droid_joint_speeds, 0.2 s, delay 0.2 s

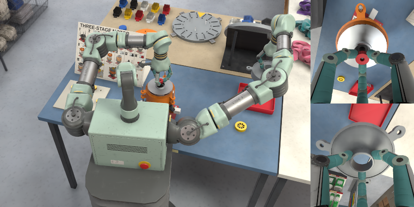R joints 139 60 -129 62 -121 132 -123, 460 -570 1146, 0 0 -100, -32 -95 0, 43, tips 0 -30 145, 25 14 145, -26 14 145. L joints 105 3 -87 91 -113 114 100, 432 -74 1044, 0 0 -100, 67 74 0, 21, tips 0 18 145, 16 -9 145, -17 -9 145. Torso joints 341. Base. Camera -789 -188 2211, 67 8 -74, 11 -99 0

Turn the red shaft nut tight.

[0.00, 0.00, 0.00, 0.00, 0.00, 0.00, 0.00, 0.80, 0.000, 0.000, 0.000, 0.000, 0.000, 0.000, 0.000, 0.000, 0.000, 0.13, -0.01, -0.16, 0.01, 0.23, -0.22, -2.14, 0.96, 0.000, 0.000, 0.000, 0.000, 0.000, 0.000, 0.000, 0.000, 0.000, 0.000, 0.000, 0.000, 0.00]
